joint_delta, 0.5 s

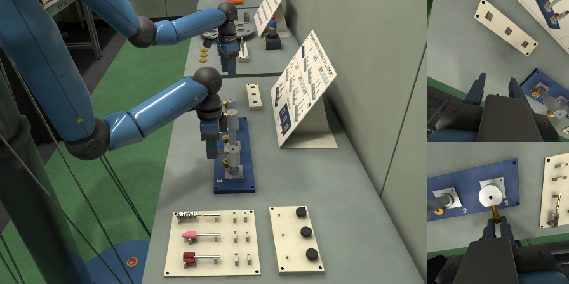R joints -21 2 101 0 -103 36, 422 -83 101, 0 0 -100, -26 -97 0, 16. L joints 15 31 66 0 -98 -8, 601 356 142, 0 0 -100, 13 -99 0, 52. Torso joints 837. Base. Camera 257 -886 707, 17 80 -57, 97 -24 -5

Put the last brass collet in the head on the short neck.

R507511488500502493484 B500500500
